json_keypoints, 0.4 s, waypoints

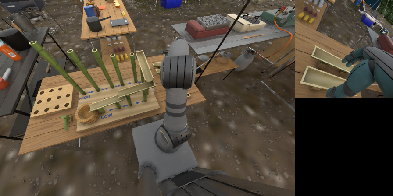R 538 -169 180, 5 12 -99, 92 -40 0, 63, tips 13 2 104, 18 77 106, 3 77 105. Base. Head -17 59. Camera 5 139 653, 50 -15 -86, -29 -96 0
{"arm": {"points": [532.2, -183.3, 299.1, 500.4, -152.1, 180.2, 576.5, -185.0, 180.1], "thumb": [12.7, 1.7, 104.4], "index": [17.9, 77.1, 105.6], "middle": [3.0, 77.4, 105.3]}, "base": [0.0, 0.0, 0.000], "head": [-0.299, 1.026]}

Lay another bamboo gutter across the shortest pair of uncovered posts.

{"arm": {"points": [559.0, -228.9, 211.4, 517.2, -212.2, 92.5, 601.0, -212.6, 92.5], "thumb": [12.8, 1.0, 104.4], "index": [17.9, 77.3, 105.6], "middle": [3.1, 77.6, 105.4]}, "base": [-0.1, -0.1, 0.000], "head": [-0.296, 1.027]}
